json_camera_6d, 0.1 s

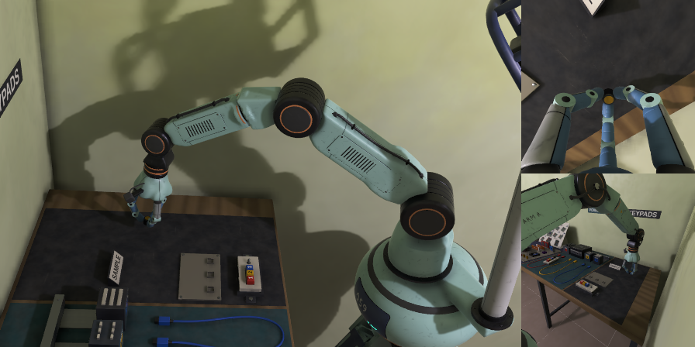R -291 116 1557, -22 80 55, -45 -59 67, 16, tips 0 -16 146, 15 9 147, -13 7 147. Base. Camera 1883, 11 -83 -55
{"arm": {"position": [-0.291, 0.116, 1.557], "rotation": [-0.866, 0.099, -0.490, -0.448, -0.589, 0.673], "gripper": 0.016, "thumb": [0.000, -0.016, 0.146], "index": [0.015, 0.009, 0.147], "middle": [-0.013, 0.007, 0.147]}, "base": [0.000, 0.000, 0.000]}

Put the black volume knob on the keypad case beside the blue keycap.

{"arm": {"position": [-0.244, 0.115, 1.534], "rotation": [-0.790, 0.094, -0.606, -0.514, -0.642, 0.570], "gripper": 0.001, "thumb": [0.000, -0.013, 0.145], "index": [0.010, 0.006, 0.145], "middle": [-0.009, 0.005, 0.145]}, "base": [0.000, 0.000, 0.000]}
